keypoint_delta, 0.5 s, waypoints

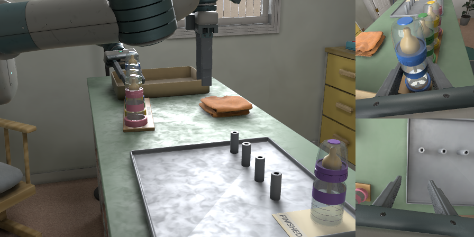R 61 232 1030, 0 100 0, 11 0 -99, 66. L -172 349 1525, 42 50 -76, -87 0 -49, 56. Base. Camera 442, -1 31 95, 100 2 0

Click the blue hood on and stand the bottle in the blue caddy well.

R500500499500500501500500501 L500520498507499503495499497 B500500500
